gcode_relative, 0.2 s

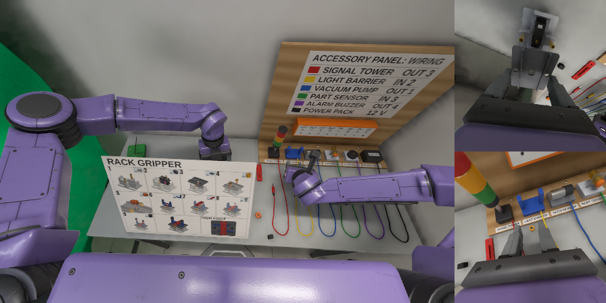R 454 -245 916, 72 -12 -68, -16 -99 0, 34. L 429 47 951, -20 -5 -98, 24 -97 0, 75. Base. Head 1 58. Camera 120 2 1538, 54 1 -84, 3 -100 0

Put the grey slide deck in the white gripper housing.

T2 G91 G1 X-0.2 Y0.3 Z-0.4 A0.0 B0.0 C0.0 S64.9
